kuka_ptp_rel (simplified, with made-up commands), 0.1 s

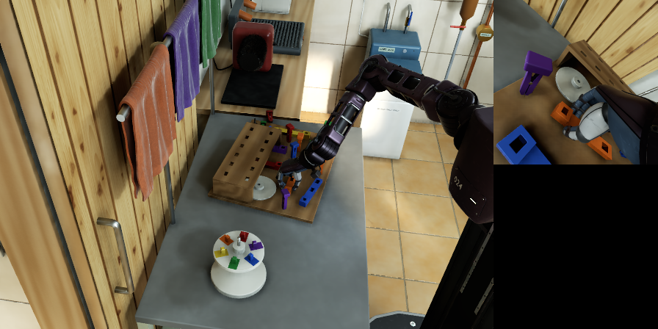R joints 58 80 -101 107 20 -48 100, 402 -408 25, -1 0 -100, 85 -53 0, 20, tips 13 21 105, 20 53 106, 5 54 106, -9 34 55, -18 33 50. Torso joints 752. Base. Camera 819 679 1093, -19 -74 -65, -97 23 2

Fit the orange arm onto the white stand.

PTP_REL {A1 0.68, A2 0.75, A3 0.38, A4 1.11, A5 1.02, A6 -0.67, A7 -1.10}
GRIP(2.5)
SET_thumb({thumb_x 0.9, thumb_y 11.5, thumb_z -4.8})
SET_index({index_x -0.9, index_y -4.7, index_z -1.8})
SET_middle({middle_x -0.8, middle_y -5.4, middle_z -2.8})
SET_ring({ring_x 0.1, ring_y -0.1, ring_z -2.8})
SET_little({little_x 0.0, little_y 0.0, little_z -1.0})
